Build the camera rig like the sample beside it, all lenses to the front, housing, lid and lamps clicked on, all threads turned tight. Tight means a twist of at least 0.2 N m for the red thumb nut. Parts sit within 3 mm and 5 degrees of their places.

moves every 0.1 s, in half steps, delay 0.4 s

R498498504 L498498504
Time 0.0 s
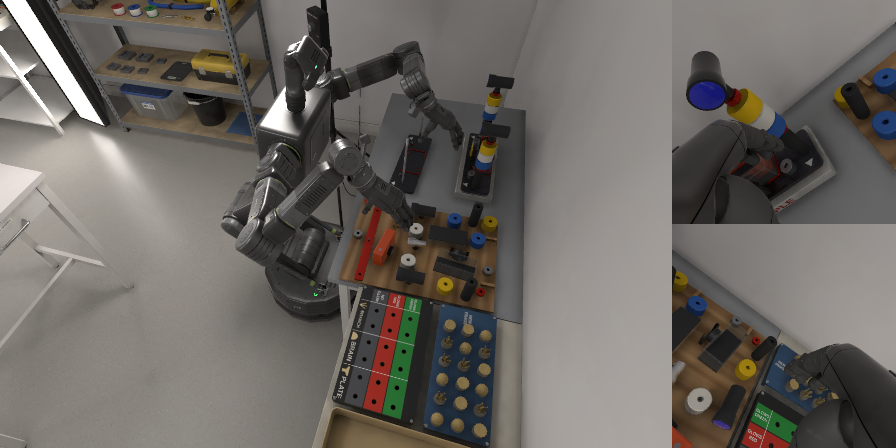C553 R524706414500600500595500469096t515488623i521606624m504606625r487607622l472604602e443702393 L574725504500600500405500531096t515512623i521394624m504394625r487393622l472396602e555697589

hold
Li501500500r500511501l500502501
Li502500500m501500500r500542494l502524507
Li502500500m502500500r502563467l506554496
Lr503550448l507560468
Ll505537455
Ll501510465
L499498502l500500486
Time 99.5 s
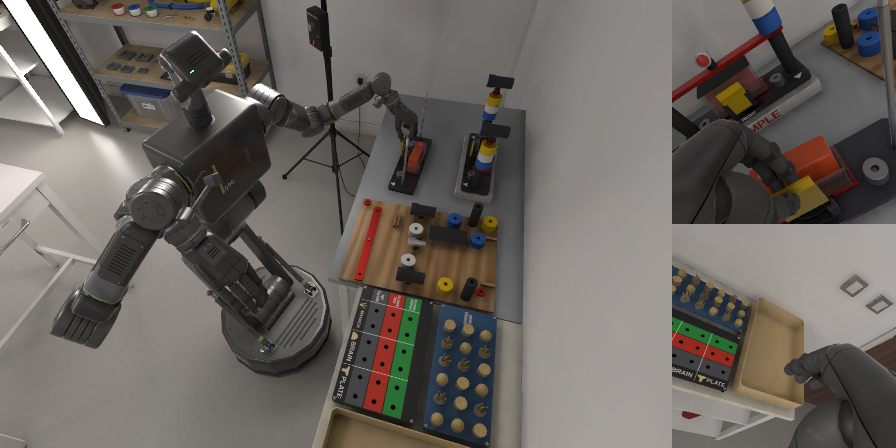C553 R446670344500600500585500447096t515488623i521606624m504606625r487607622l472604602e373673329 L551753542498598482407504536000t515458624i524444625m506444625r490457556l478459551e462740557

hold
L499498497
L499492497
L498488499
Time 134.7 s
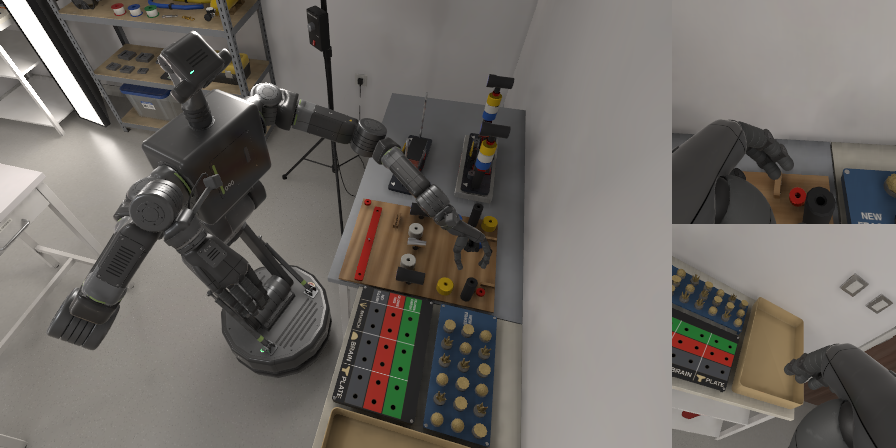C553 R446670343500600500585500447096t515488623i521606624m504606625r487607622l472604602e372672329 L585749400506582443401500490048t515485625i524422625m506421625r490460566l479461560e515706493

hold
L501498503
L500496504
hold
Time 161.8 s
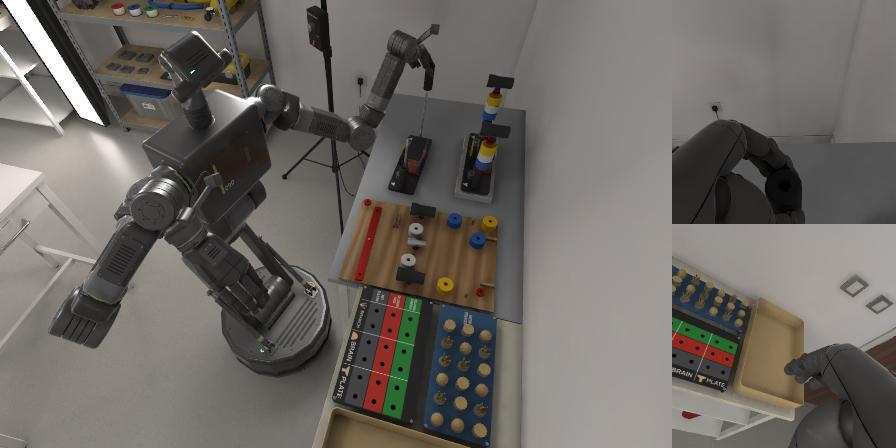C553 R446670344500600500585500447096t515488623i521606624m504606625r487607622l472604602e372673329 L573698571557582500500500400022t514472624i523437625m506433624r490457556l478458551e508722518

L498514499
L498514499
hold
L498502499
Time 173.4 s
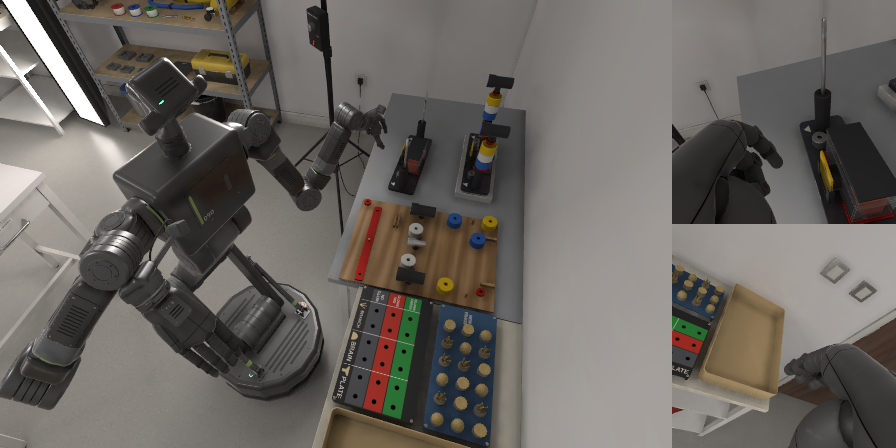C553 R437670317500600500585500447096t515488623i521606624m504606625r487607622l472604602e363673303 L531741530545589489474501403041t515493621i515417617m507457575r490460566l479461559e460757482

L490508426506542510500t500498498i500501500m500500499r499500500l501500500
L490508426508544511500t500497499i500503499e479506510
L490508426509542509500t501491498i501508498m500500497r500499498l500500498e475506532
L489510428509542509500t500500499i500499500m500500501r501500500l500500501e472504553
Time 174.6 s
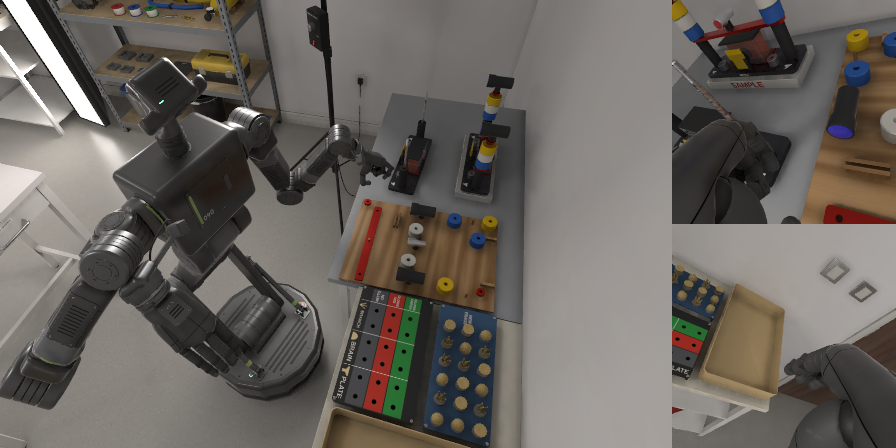C553 R437670317500600500585500447096t515488623i521606624m504606625r487607622l472604602e363673303 L522749482508598482407501463027t516482606i516424607m507457574r490460566l479461560e446760491

L487522422513542502500
L488524425512542499500
L488530434510536498500
L489536445507530499500
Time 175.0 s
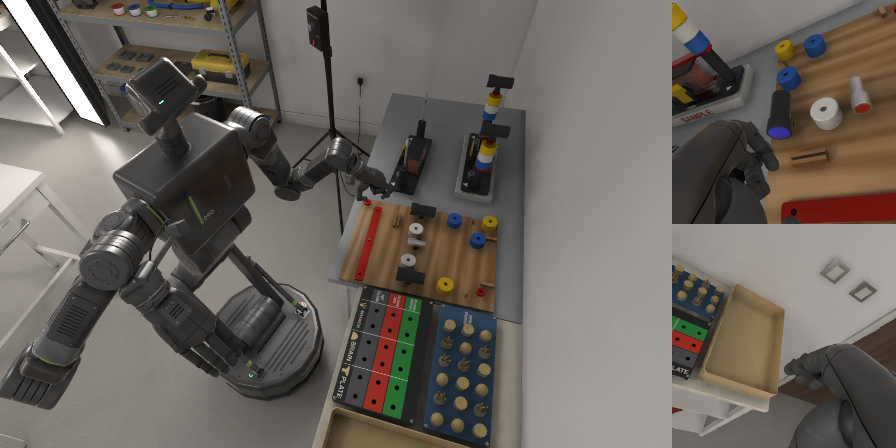C553 R437670317500600500585500447096t515488623i521606624m504606625r487607622l472604602e363673303 L519753466501599490400500492027t516482606i516424607m507457574r490460566l479461560e445760496

L494546466504520500500
L498550486
L499534497
hold
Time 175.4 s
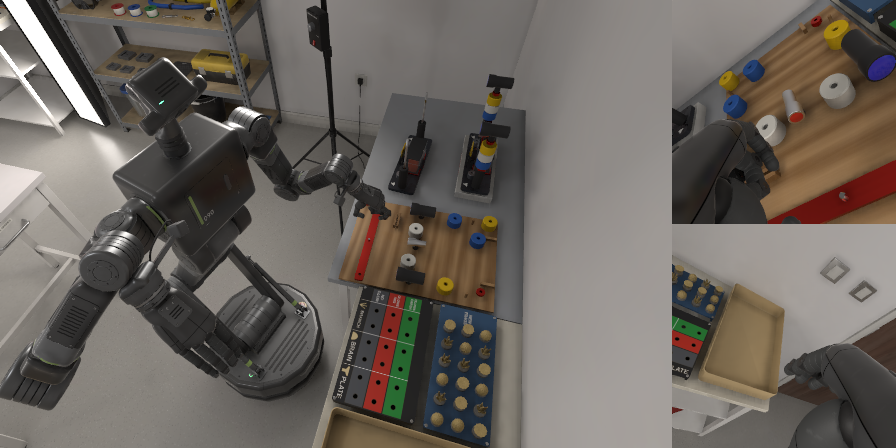C553 R437670317500600500585500447096t515488623i521606624m504606625r487607622l472604602e363673303 L516759451500600499402500520027t516482606i516424607m507457574r490460566l479461560e446760496

hold
hold
hold
hold
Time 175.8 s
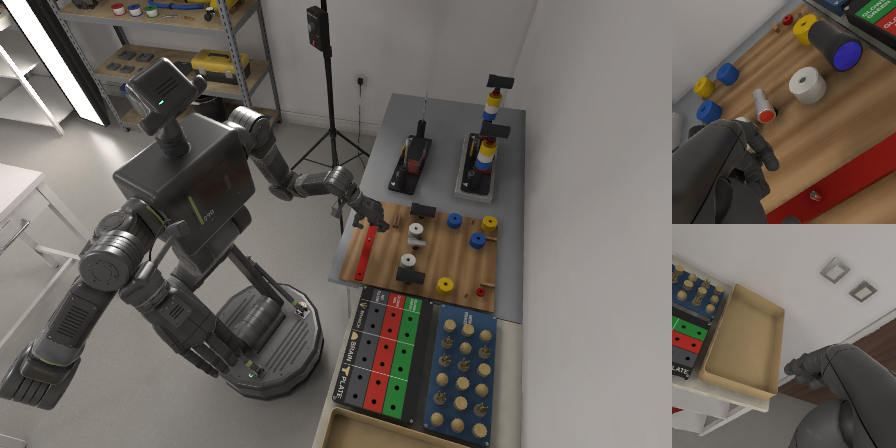C553 R437670317500600500585500447096t515488623i521606624m504606625r487607622l472604602e363673303 L515767448500600500403500526027t516482606i516424607m507457574r490460566l479461560e441760497

L504498502
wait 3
L501510503
L501524503501502498500
L500538500
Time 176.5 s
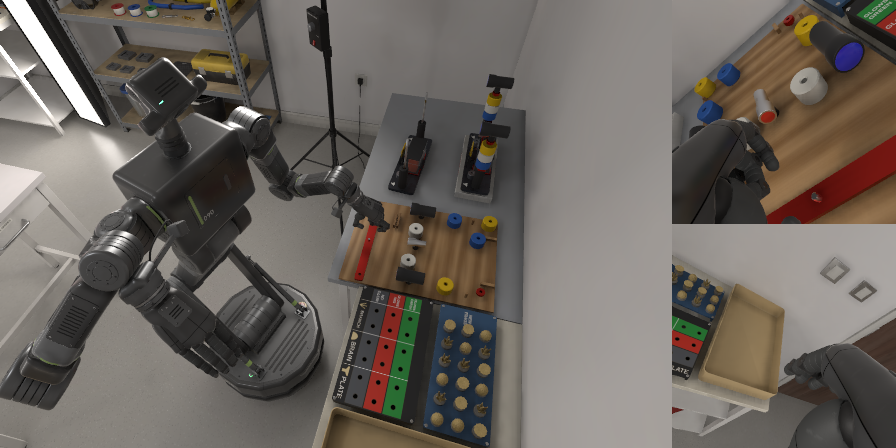C553 R437670317500600500585500447096t515488623i521606624m504606625r487607622l472604602e363673303 L516767448500600500403500526027t516482606i516424607m507457574r490460566l479461560e441760497

L500546500
L502546501
L502542501
L500532500
L500524500
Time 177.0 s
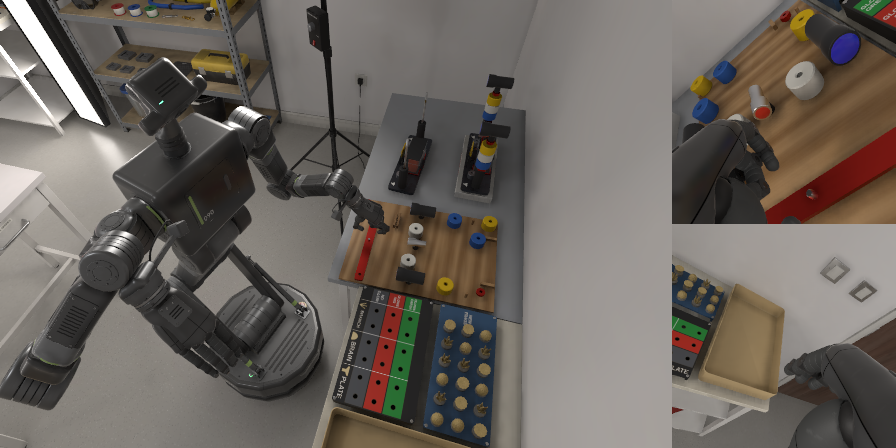C553 R437670317500600500585500447096t515488623i521606624m504606625r487607622l472604602e363673303 L516772448500600500404500527027t516482606i516424607m507457574r490460566l479461560e439760498

hold
L499506502
hold
Li500500501
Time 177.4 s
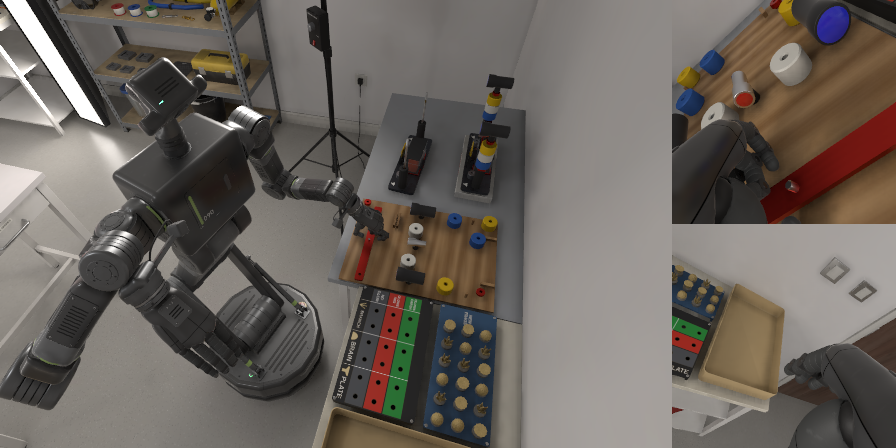C553 R437670317500600500585500447096t515488623i521606624m504606625r487607622l472604602e363673303 L516780448500600500404500527027t516482606i516424607m507457574r490460566l479461560e434761499

Lt501498500i500502501
Lt501496500i501505500
hold
Lt500496500i500505500
L502506501i500504501
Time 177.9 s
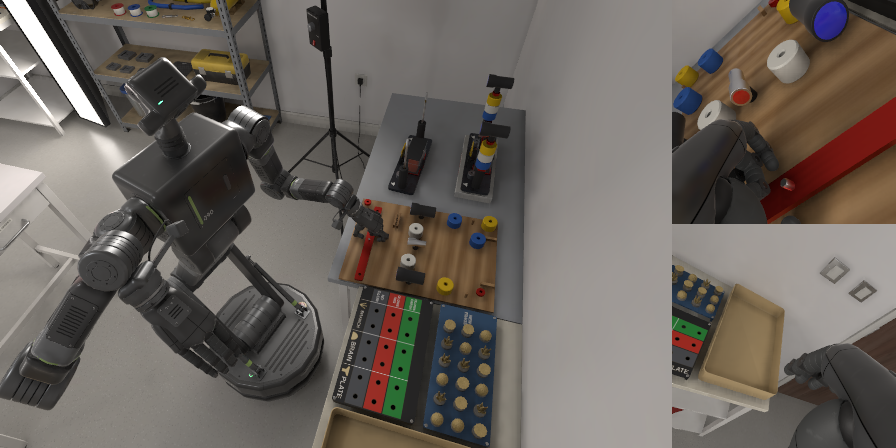C553 R436670317500600500585500447096t515488623i521606624m504606625r487607622l472604602e363673303 L516781448501600500404501527027t516482606i516424607m507457574r490460566l479461560e434761499

Li500504501
Li501504501
Lt501497501i500504501
Lt501496501i500504501
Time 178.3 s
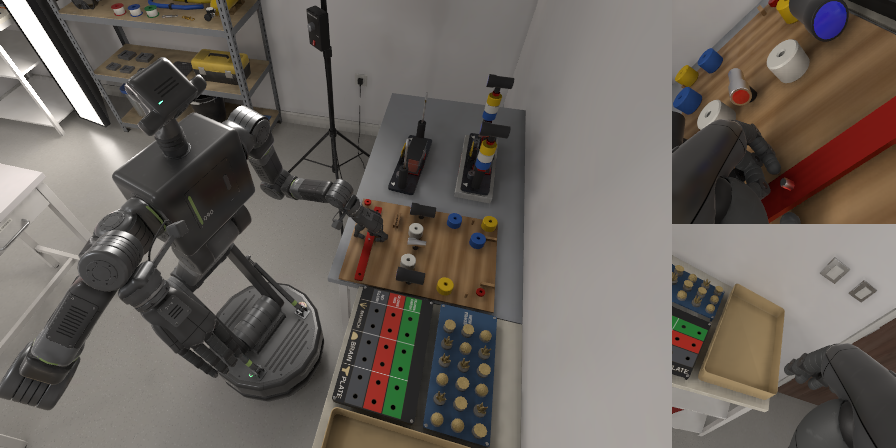C553 R436670317500600500585500447096t515488623i521606624m504606625r487607622l472604602e363673303 L516781448501600500404501527022t516479606i517428607m507457574r490460566l479461560e434761499

Li500504501
Lt501496500i500504500
Lt501493497i501507497m500500498r500500499l500500499
Lt502484494i503514493m500500497r500500497l500500497
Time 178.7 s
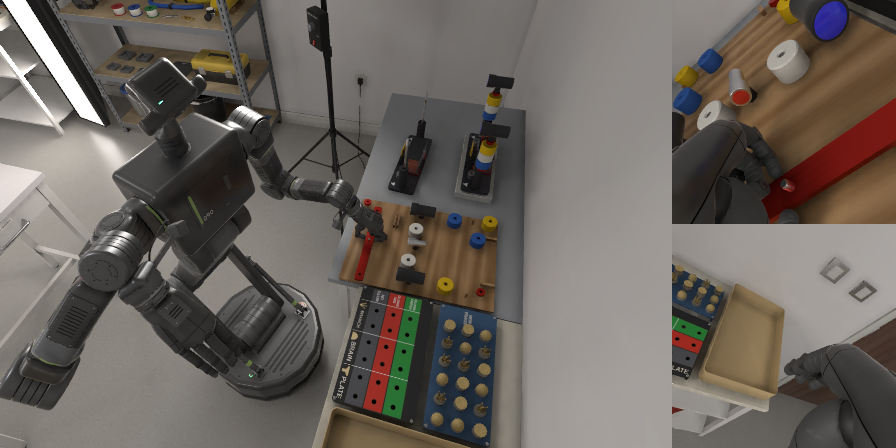C553 R436670317500600500585500447096t515488623i521606624m504606625r487607622l472604602e363673303 L516781448501600500404501527017t516477606i518433607m507457574r490460566l479461560e434761499

Lt502478490i504520488m500500497l501500497
Lm500500497r500500497
Lt502477489i503522487m500500497r500500497l501499498
Lm500500497l501499498
Li503522487m500500497r500500497l500500498
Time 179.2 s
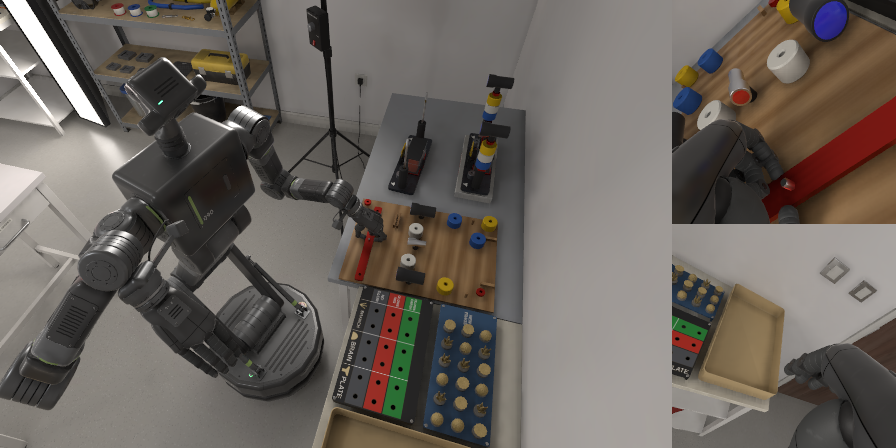C553 R436670317500600500585500447096t515488623i521606624m504606625r487607622l472604602e363673303 L516781448501600500404501527013t517474606i518435607m507457572r490460564l478461558e434761499

Lm500500497l500500498
Lm500500497r500499497l500500498
hold
Lm500499497r500499498l500499498
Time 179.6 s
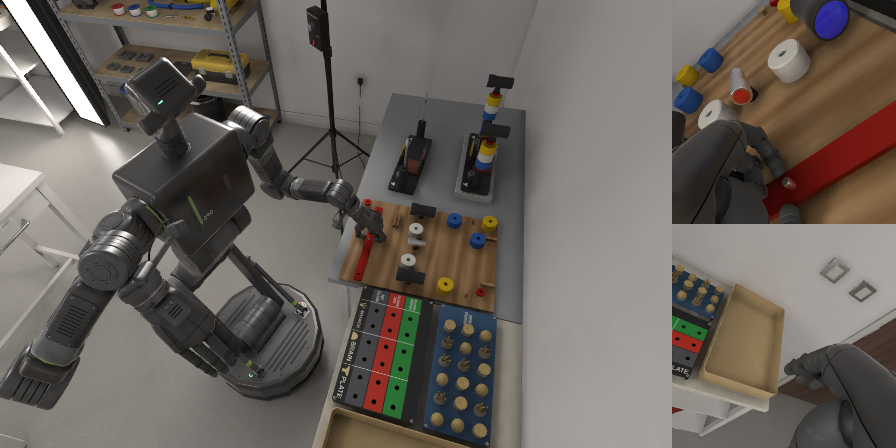C553 R436670317500600500585500447096t515488623i521606624m504606625r487607622l472604602e363673303 L516781448501600500404501526012t518473606i520435607m507457568r490460561l479460555e434761499

L503504504
L503488504
L503466504m500499499r500499499l500499499
L503438504
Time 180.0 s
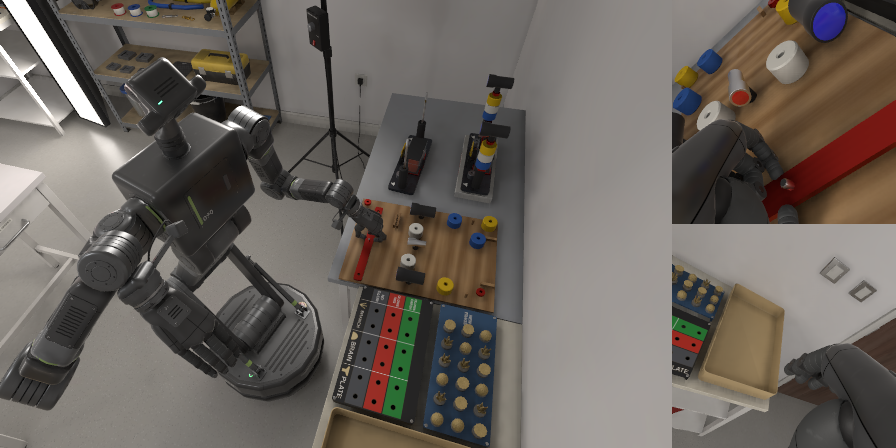C553 R436670317500600500585500447096t515488623i521606624m504606625r487607622l472604602e363673303 L516781448501600500404501527012t516473607i517435608m507457565r490459558l479460553e434761499

L504420506
L511408519r499499499
L517400533
L520398541500502500500
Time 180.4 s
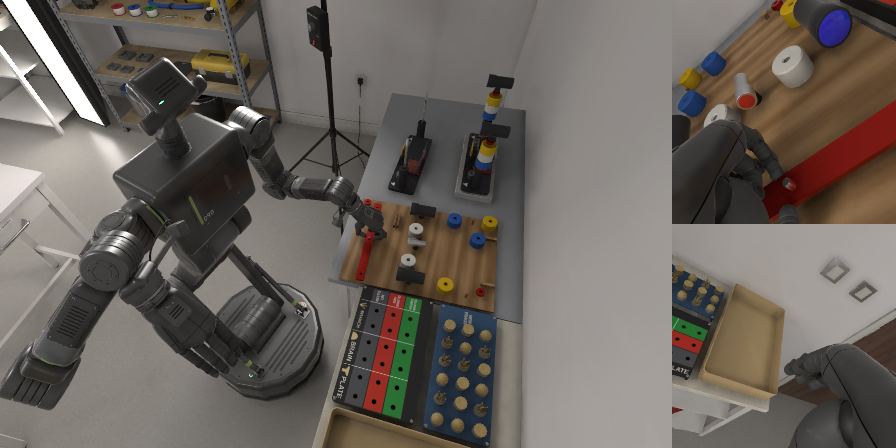C553 R437670317500600500585500447096t515488623i521606624m504606625r487607622l472604602e363673303 L516777448500600500404500527013t517473607i517435608m507455563r490459557l478458551e435761499

L523400545
L523402547e585466513
L524400550e590450540
L524402550500502500500e589430568
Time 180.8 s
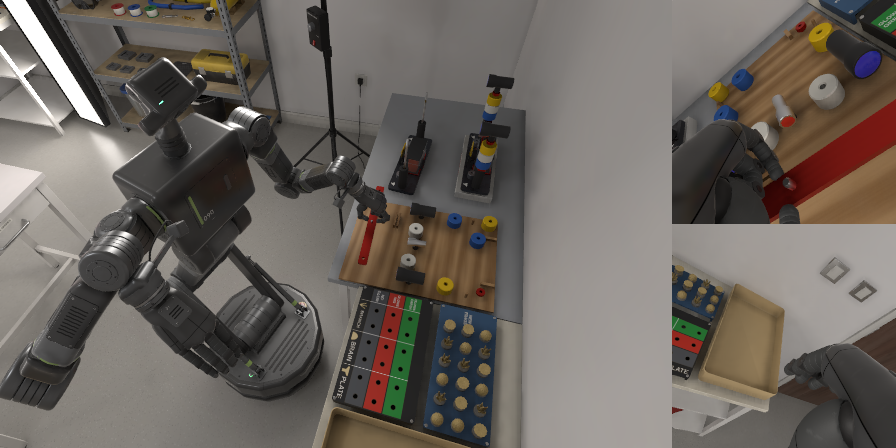C553 R437670317500600500585500447096t515488623i521606624m504606625r487607622l472604602e363673303 L518758453501600500404501527013t517473607i517435608m507455563r490458556l478458551e446759498

L524402550e582414583
L523404552499502502500e567406586
L526406555e548400588
L532418567500502500500e524400592
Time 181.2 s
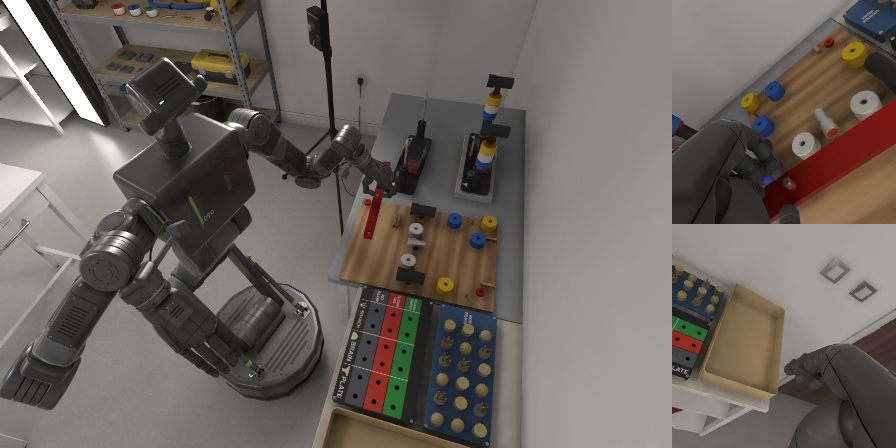C553 R437670317500600500585500447096t515488623i521606624m504606625r487607622l472604602e363673303 L523737462501600500404501528013t517473607i517435608m507455563r489458556l478458551e463752502

L536432576e500408591
L541452585500504500500e480424581
L544468591e471446564
L548484597498502499500e472474538
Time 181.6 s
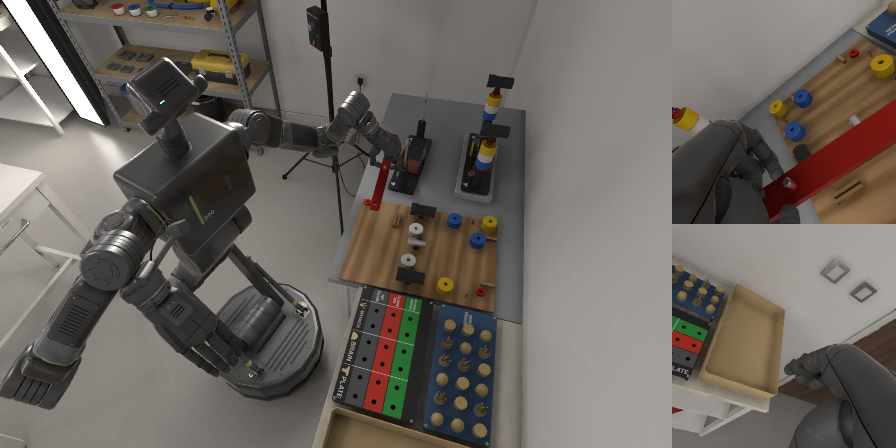C553 R437670317500600500585500447096t515488623i521606624m504606625r487607622l472604602e363673303 L529718474501600500404500529013t517473607i517435608m507455563r489458556l478458551e478733520

L548492597498502499500
L548496597501504498500
L548498597
L546498596503502499500
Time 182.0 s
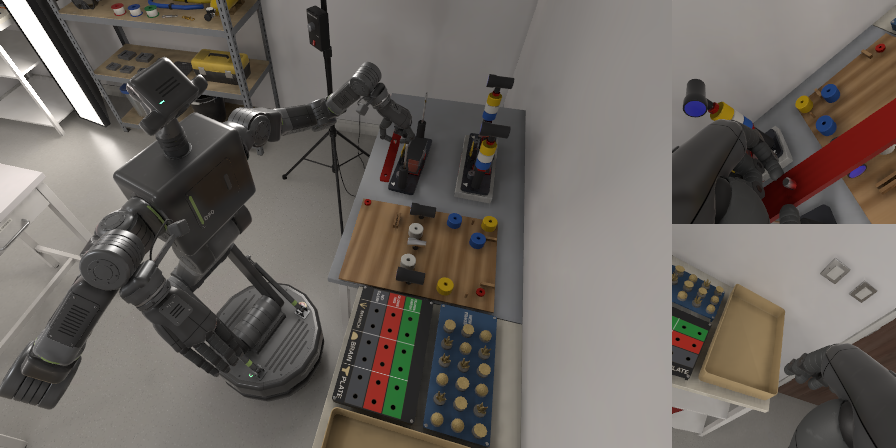C553 R437670317500600500585500447096t515488623i521606624m504606625r487607622l472604602e363673303 L538709492500600500405500531013t517473607i517435608m507455563r489458556l478458551e475716536

L548498597500502500500
L548498597501504498500
L545498594
L542502586503502499500
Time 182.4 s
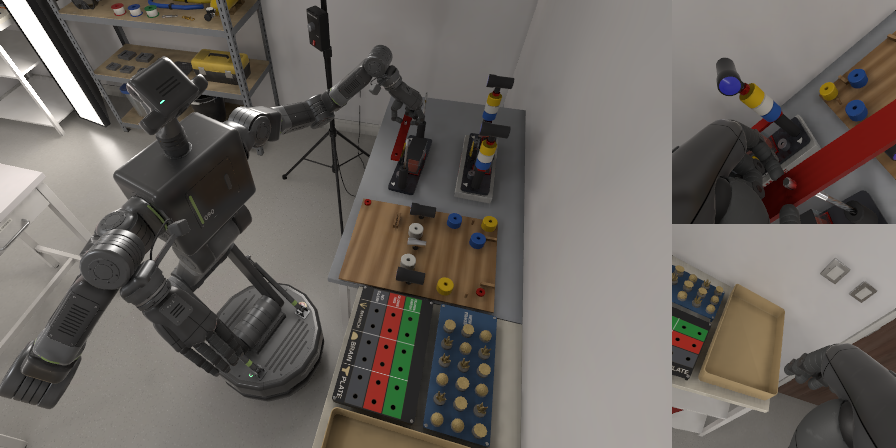C553 R437670317500600500585500447096t515488623i521606624m504606625r487607622l472604602e363673303 L548709513501600500406501533013t517473607i517435608m507455563r489458556l478458551e473715539

L536510571
L522522546
L510532521
L503522504
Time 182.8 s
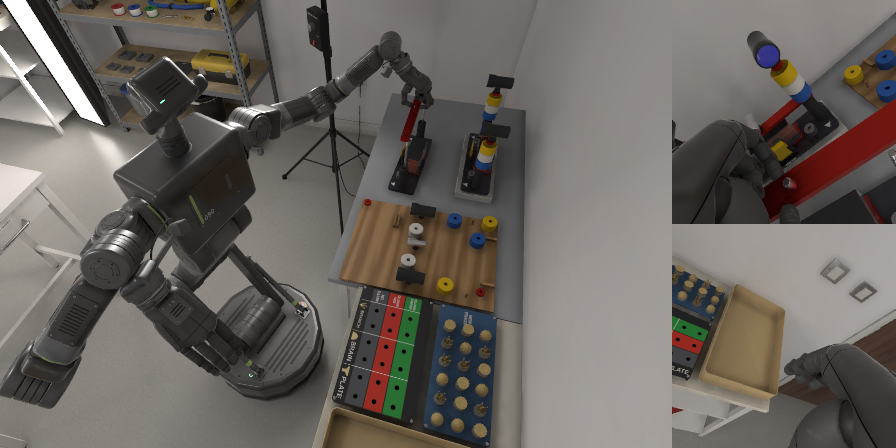C553 R437670318500600500585500447096t515488623i521606624m504606625r487607622l472604602e363673303 L558709534501600499406501535013t517473607i517435608m507455563r489458556l478458551e474708541

hold
hold
hold
hold
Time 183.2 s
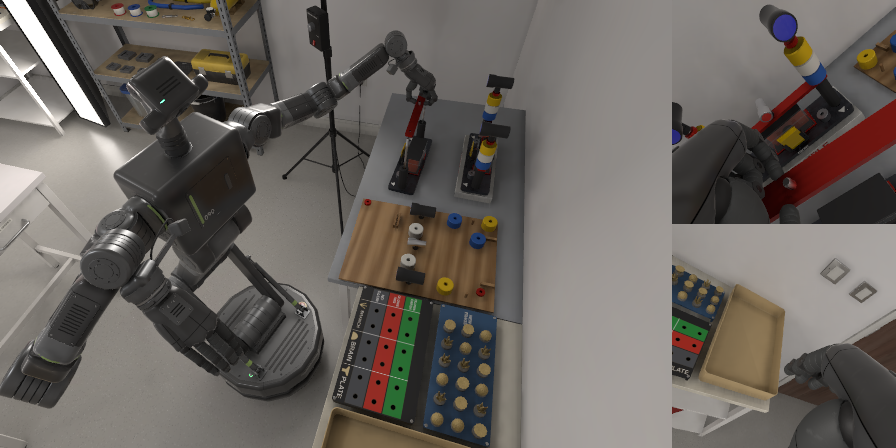C553 R437670318500600500585500447096t515488623i521606624m504606625r487607622l472604602e363673303 L562715542501600500407501536013t517473607i517435608m507455563r489458556l478458551e475705542

hold
L497496496
L496496494
hold
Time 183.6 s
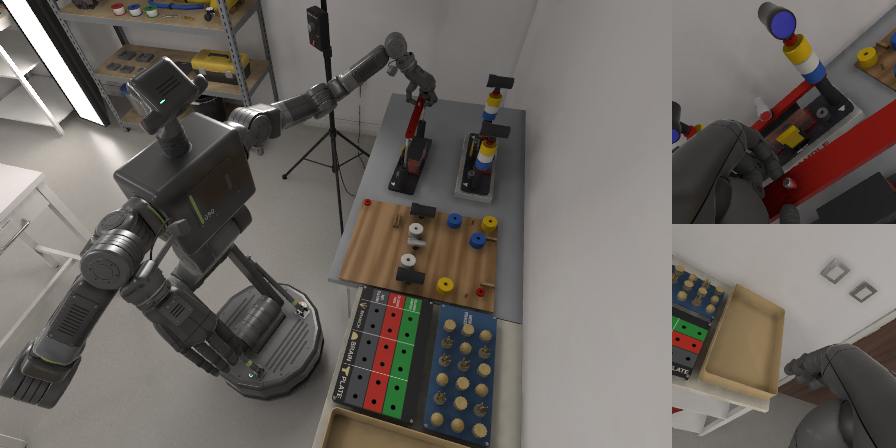C553 R437670318500600500585500447096t515488623i521606624m504606625r487607622l472604602e363673303 L562715542501600500407501536013t517473607i517435608m507455563r489458556l478458551e475706541

hold
L498496499
L498496499500502500500
L498502499497502501500
L498508499495502502500
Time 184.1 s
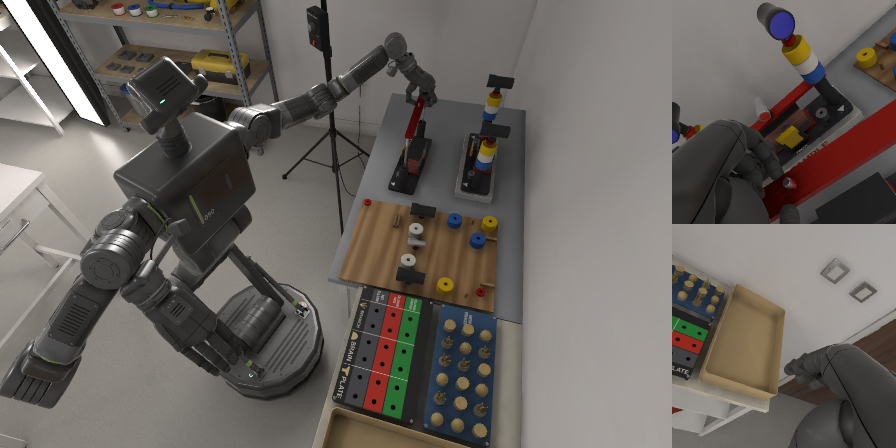C553 R437670318500600500585500447096t515488623i521606624m504606625r487607622l472604602e363673303 L562715542501600500407501536013t517473607i517435608m507455563r489458556l478458551e475706541

L500514500492504503500
L500514500492504503500
L498514499492504503500
L498516499
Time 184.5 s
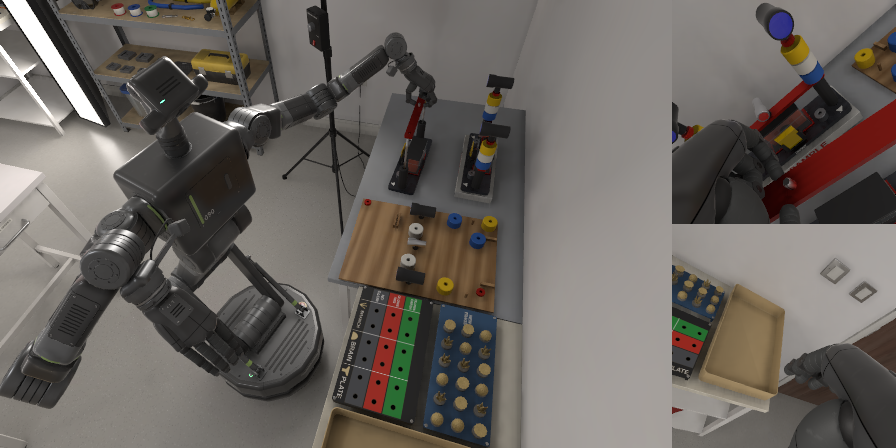C553 R437670318500600500585500447096t515488623i521606624m504606625r487607622l472604602e363673303 L562716542501600499407501536013t517473607i517435608m507455563r489458556l478458551e475706541

hold
L499502497t501477487r500499500
hold
hold
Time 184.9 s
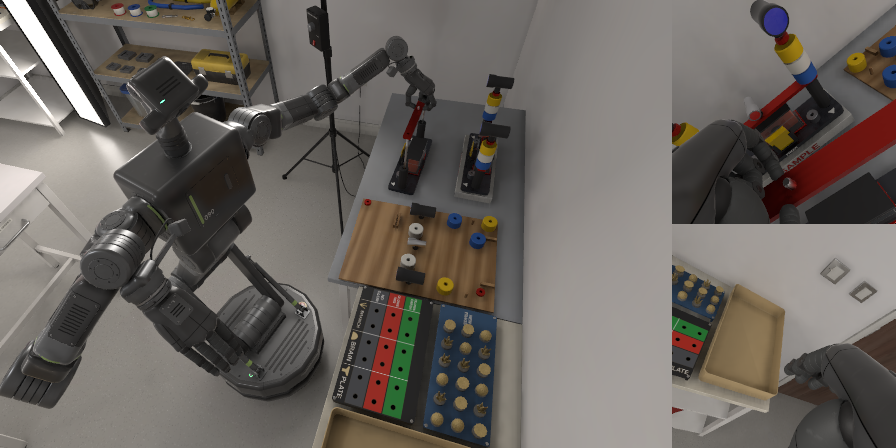C553 R437670318500600500585500447096t515488623i521606624m504606625r487607622l472604602e363673303 L562719542499600493408501539013t517473607i517435608m507455563r489458556l478458551e476707541

L499502497
L497508496497498501500
L497514496
L498516499
